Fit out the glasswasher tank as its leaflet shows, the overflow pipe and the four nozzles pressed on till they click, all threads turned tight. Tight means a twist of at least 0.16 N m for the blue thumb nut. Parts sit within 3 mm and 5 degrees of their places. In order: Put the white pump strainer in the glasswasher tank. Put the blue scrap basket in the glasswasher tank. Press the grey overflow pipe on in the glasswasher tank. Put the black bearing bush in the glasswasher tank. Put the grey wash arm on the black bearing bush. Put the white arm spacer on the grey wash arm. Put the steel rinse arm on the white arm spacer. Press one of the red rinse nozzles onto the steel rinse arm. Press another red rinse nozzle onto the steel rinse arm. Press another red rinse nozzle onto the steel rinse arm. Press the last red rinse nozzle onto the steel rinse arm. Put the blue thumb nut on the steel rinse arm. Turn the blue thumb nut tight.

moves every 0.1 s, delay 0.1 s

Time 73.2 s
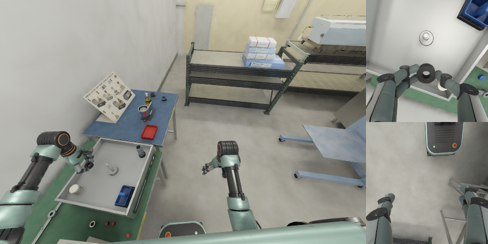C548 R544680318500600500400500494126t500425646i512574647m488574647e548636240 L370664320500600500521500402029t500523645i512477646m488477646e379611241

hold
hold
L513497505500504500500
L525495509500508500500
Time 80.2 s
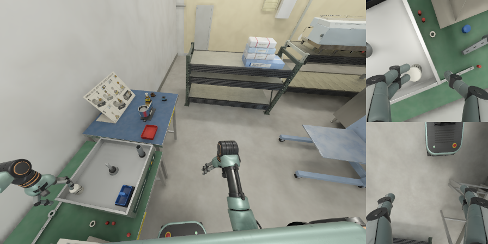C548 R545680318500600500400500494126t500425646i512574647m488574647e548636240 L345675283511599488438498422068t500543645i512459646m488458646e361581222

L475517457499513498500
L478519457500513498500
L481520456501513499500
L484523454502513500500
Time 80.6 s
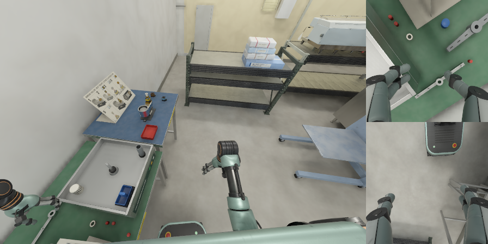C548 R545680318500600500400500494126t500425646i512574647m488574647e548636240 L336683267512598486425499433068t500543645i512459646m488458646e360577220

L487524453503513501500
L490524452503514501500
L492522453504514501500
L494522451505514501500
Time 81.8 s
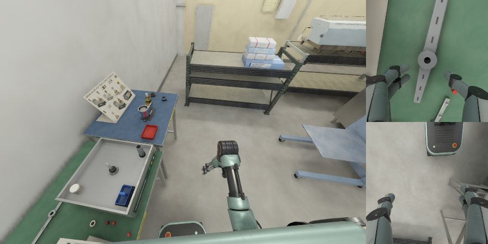C548 R545680318500600500400500494126t500425646i512574647m488574647e548636241 L328710207501600499400501492068t500543645i512459646m488458646e371586196

L501503493501504501500
hold
hold
hold
hold
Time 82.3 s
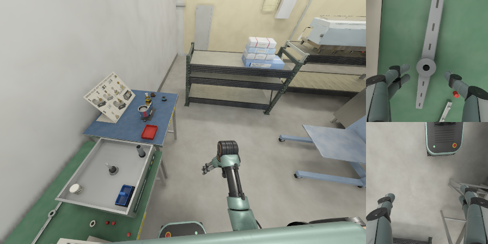C548 R545680318500600500400500494126t500425646i512574647m488574647e548636241 L328711206500600500400500495068t500543645i512459646m488458646e372587195

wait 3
L501498501
hold
hold
L502499499
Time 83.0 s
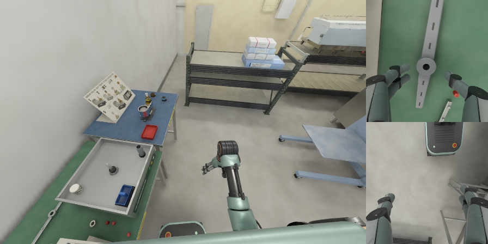C548 R545680318500600500400500494126t500425646i512574647m488574647e548636241 L328711206500600500400500495068t500543645i512459646m488458646e371587195

L502500499t500496500i500504500m500504500
L501506499t500493500i500505500m500505500
L501513498500501500500t500497500i500503500m500503500
L501517498t500492500i500506500m500506500
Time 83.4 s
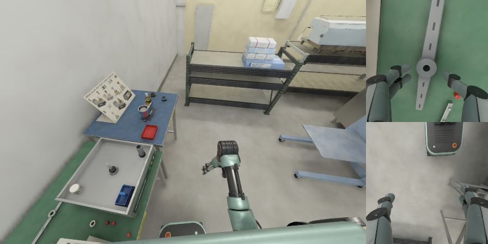C548 R545680318500600500400500494126t500425646i512574647m488574647e548636241 L328713206500600500400500496060t500539645i512462646m488461646e372589195

L502517499t500501500i500501500m500501500
L502514499t500501500
L501508499i500498500
L501503500
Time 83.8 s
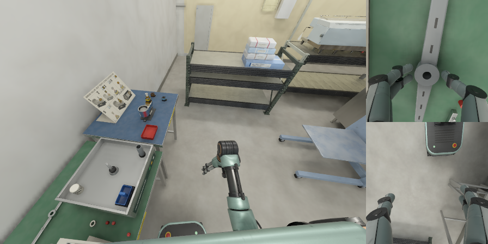C548 R545680318500600500400500494126t500425646i512574647m488574647e548636241 L328721205500600500400500496058t500538645i512464646m488463646e378600199

L501500499
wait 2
Lt500496500i500504500m500504500
Lt500488500i500512500m500512500
hold
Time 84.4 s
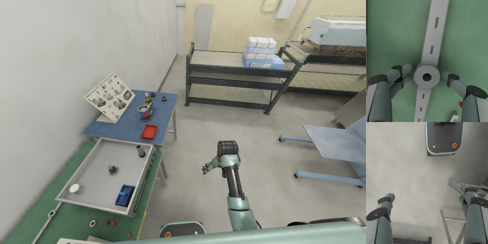C548 R545680318500600500400500494126t500425646i512574647m488574647e548636241 L328721205500600500400500496056t500537645i512464646m488464646e378600199

Lt500489500i500511500m500511500
Lt500496499i500502499m500503499
Lt500488496i500507498m500509498
Lt500480493i500513496m500515496
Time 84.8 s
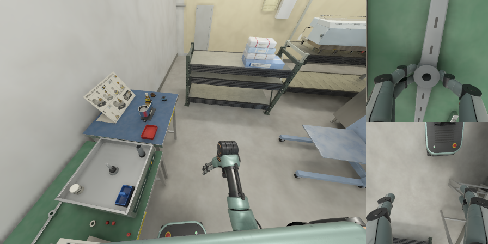C548 R545680318500600500400500494126t500425646i512574647m488574647e548636241 L328721205500600500400500496041t500530646i512472647m488471647e378600199

Lt500480493i500514496m500516496
Lt500479493i500517496m500519495
hold
hold
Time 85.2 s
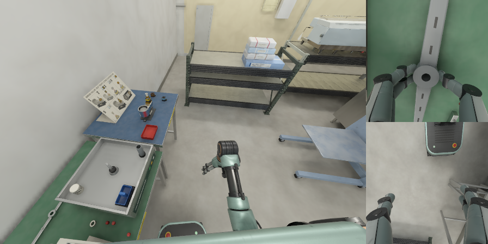C548 R545680318500600500400500494126t500425646i512574647m488574647e548636241 L328721205500600500400500496039t500528645i512473646m488472647e378600199

L499487504499499500500t500479493
L497475511498498501500
L495470525498497501500
L493472539498496500500
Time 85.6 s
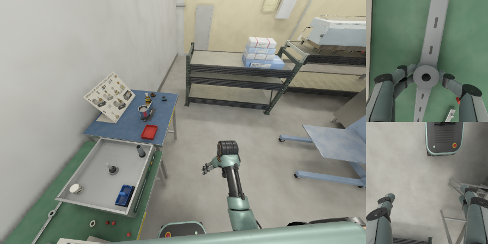C548 R545680318500600500400500494126t500425646i512574647m488574647e548636241 L327715209499600498400499494039t500528645i512473646m488472647e372590198

L491474547497497500500
R501500500 L491476548497497500500
L492476547498497501500
L492475547499497501500
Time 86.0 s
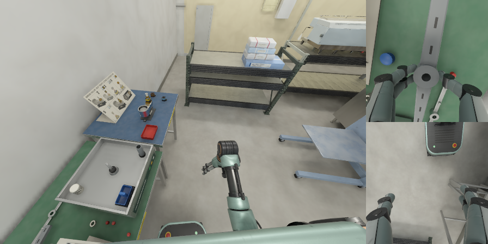C548 R545680318500600500400500494126t500425646i512574647m488574647e548636240 L323704229499600494401498489039t500528645i512473646m488472647e365582206

L493475546499497501500
L495474546499498501500
L496472546500498501500
L498472545500498501500
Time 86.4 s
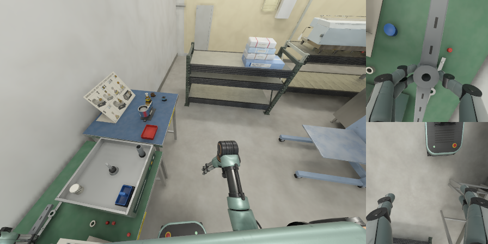C548 R545680318500600500400500494126t500425646i512574647m488574647e548636240 L320693249497600492401496486039t500528645i512473646m488472647e361578215

L500471545500499501500
L504470545500500501500
L511472543
L518474542
